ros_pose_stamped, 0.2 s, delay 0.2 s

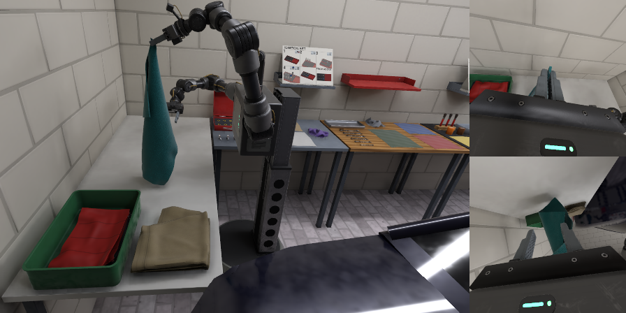R 494 -245 1026, 14 84 -53, -99 17 0, 50. L 524 84 1491, 87 -15 -47, -17 -99 -1, 4. Base. Camera 346 1347 1626, -14 -87 -46, -99 12 7
right_pose: {position: {x: 0.4943, y: -0.2447, z: 1.0261}, orientation: {x: -0.563, y: 0.668, z: 0.314, w: 0.371}}
right_gripper: {position: 0.0502}
left_pose: {position: {x: 0.5239, y: 0.0845, z: 1.4909}, orientation: {x: 0.854, y: -0.075, z: 0.513, w: 0.041}}
left_gripper: {position: 0.0043}
base: {forward: 0.0000, left: 0.0000, turn_left: 0.000}

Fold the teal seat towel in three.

left_pose: {position: {x: 0.5237, y: 0.0846, z: 1.4912}, orientation: {x: 0.854, y: -0.074, z: 0.513, w: 0.041}}
left_gripper: {position: 0.0031}
base: {forward: 0.0001, left: 0.0000, turn_left: 0.001}
